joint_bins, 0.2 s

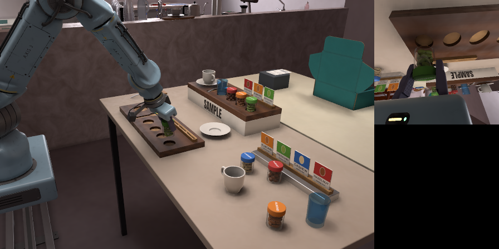R joints 36 34 35 119 -48 18 15, 556 -55 89, 36 8 -93, -20 98 1, 40. Torso joints 527. Base. Camera 181 -977 542, 40 81 -42, 89 -45 0

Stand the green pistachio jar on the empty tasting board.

117 130 114 129 126 119 140 116 128 128 128 128
